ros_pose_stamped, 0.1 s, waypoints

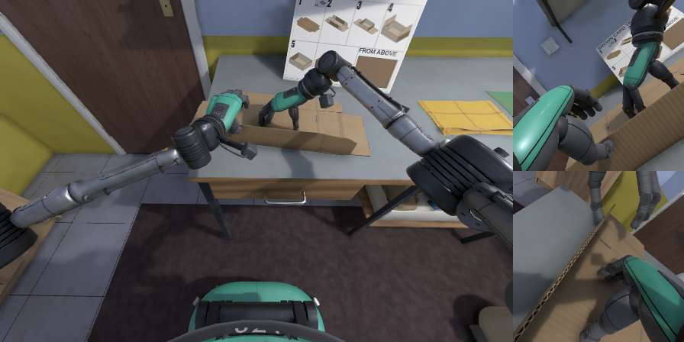R 624 -74 796, 1 3 -100, 10 99 3, 92, tips 11 -7 124, 21 97 127, 3 101 125, -13 103 121, -27 99 105. L 587 44 869, 59 -18 -78, -75 24 -62, 51, tips 16 -16 124, 21 -82 125, 4 -82 125, -13 -83 122, -28 -84 109. Base. Head 0 44. Camera 165 1 1218, 57 0 -82, 0 -100 0
right_pose: {position: {x: 0.6243, y: -0.0740, z: 0.7959}, orientation: {x: 0.050, y: 0.999, z: 0.014, w: 0.002}}
right_gripper: {position: 0.0915}
right_thumb: {thumb_x: 0.0107, thumb_y: -0.0070, thumb_z: 0.1241}
right_index: {index_x: 0.0208, index_y: 0.0975, index_z: 0.1267}
right_middle: {middle_x: 0.0033, middle_y: 0.1015, middle_z: 0.1254}
right_ring: {ring_x: -0.0128, ring_y: 0.1028, ring_z: 0.1214}
right_little: {little_x: -0.0270, little_y: 0.0991, little_z: 0.1050}
left_pose: {position: {x: 0.5866, y: 0.0443, z: 0.8686}, orientation: {x: -0.559, y: 0.761, z: -0.265, w: 0.196}}
left_gripper: {position: 0.0508}
left_thumb: {thumb_x: 0.0159, thumb_y: -0.0163, thumb_z: 0.1237}
left_index: {index_x: 0.0214, index_y: -0.0824, index_z: 0.1253}
left_middle: {middle_x: 0.0039, middle_y: -0.0819, middle_z: 0.1254}
left_ring: {ring_x: -0.0127, ring_y: -0.0829, ring_z: 0.1216}
left_little: {little_x: -0.0278, little_y: -0.0842, little_z: 0.1094}
base: {forward: 0.0000, left: 0.0000, turn_left: 0.000}
head: {pan: 0.001, tilt: 0.767}

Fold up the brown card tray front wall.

right_pose: {position: {x: 0.6236, y: -0.0745, z: 0.7901}, orientation: {x: 0.051, y: 0.999, z: 0.010, w: -0.002}}
right_gripper: {position: 0.0918}
right_thumb: {thumb_x: 0.0149, thumb_y: -0.0041, thumb_z: 0.1252}
right_index: {index_x: 0.0211, index_y: 0.1015, index_z: 0.1252}
right_middle: {middle_x: 0.0044, middle_y: 0.1003, middle_z: 0.1255}
right_ring: {ring_x: -0.0127, ring_y: 0.1024, ring_z: 0.1211}
right_little: {little_x: -0.0275, little_y: 0.1014, little_z: 0.1033}
left_pose: {position: {x: 0.5957, y: 0.0441, z: 0.8633}, orientation: {x: -0.559, y: 0.761, z: -0.265, w: 0.196}}
left_gripper: {position: 0.0502}
left_thumb: {thumb_x: 0.0160, thumb_y: -0.0162, thumb_z: 0.1246}
left_index: {index_x: 0.0214, index_y: -0.0822, index_z: 0.1253}
left_middle: {middle_x: 0.0038, middle_y: -0.0825, middle_z: 0.1253}
left_ring: {ring_x: -0.0127, ring_y: -0.0827, ring_z: 0.1216}
base: {forward: -0.0001, left: 0.0003, turn_left: 0.000}
head: {pan: -0.007, tilt: 0.766}
